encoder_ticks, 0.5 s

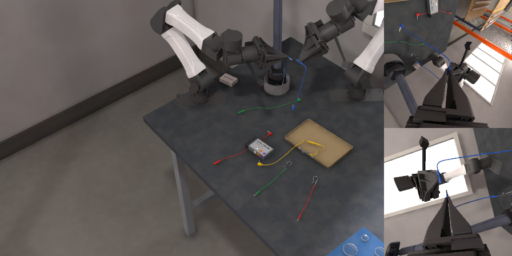R joints 50 -40 146 -9 33 -91, 165 10 274, -29 96 -6, -6 -8 -99, 4. L joints 54 -41 116 49 66 -86, 196 66 284, 12 -85 -51, 39 -44 81, 6. Camera 1558 -123 1343, -70 -11 -70, -6 99 -9
2618,1592,3710,1941,2428,1013,4,2661,1576,3371,2610,2801,1064,6

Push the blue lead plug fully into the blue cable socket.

2620,1592,3710,1939,2430,1012,0,2663,1576,3371,2605,2806,1069,0
